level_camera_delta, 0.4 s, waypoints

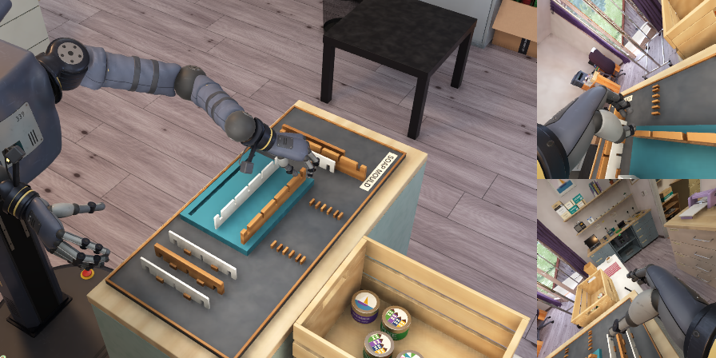R -329 948 828, 88 41 23, 23 6 -97, 96, tips 15 -12 123, 21 106 124, 4 106 125, -13 107 122, -28 104 102. L 70 1168 1208, 25 94 22, -96 23 14, 20, tips 15 -30 124, 24 -64 126, 7 -64 126, -10 -40 65, -21 -39 59. Camera 1273, -1 70 71, 100 1 0

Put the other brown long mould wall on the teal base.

R500500500 L551501540469453495501t500500500i500500500m500500500r500500501l500500500
